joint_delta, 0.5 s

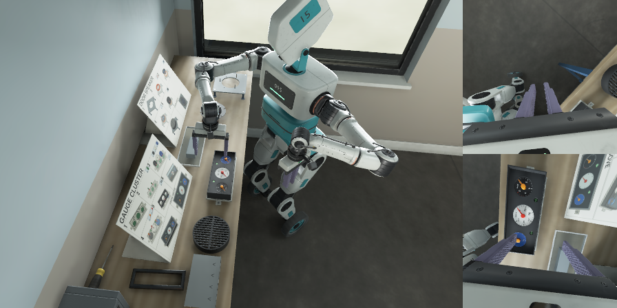R joints 90 12 -84 79 -92 95 17, 495 -15 102, 2 1 -100, 77 -64 1, 123. L joints 115 78 -99 127 103 -99 -35, 335 330 152, 0 0 -100, 100 10 0, 23. Torso joints 350. Base. Camera 1000 841 1225, -39 -53 -75, -83 56 3

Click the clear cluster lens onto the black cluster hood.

R487672504582500501410500 L500500500500500500500500 B500500500
